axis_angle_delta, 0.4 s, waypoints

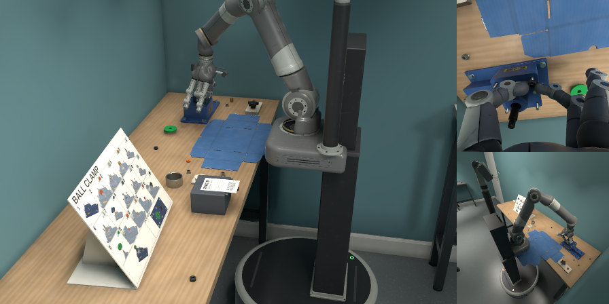R 502 -266 97, 7 -1 -100, 20 98 0, 9, tips 0 -19 158, 30 107 170, 0 13 160, -30 105 171. Base. Camera -110 1823 953, 21 -87 -45, -97 -23 -1

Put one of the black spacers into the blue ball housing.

position: 0.0 0.0 -0.2; rotation: -0.54 -0.84 -0.04 0.1; gripper: 0.0; thumb: 0.0 0.3 -0.2; index: 0.0 0.0 0.0; middle: 0.0 -0.4 -0.2; ring: 0.0 0.0 0.0
base: 0.0 0.0 0.0
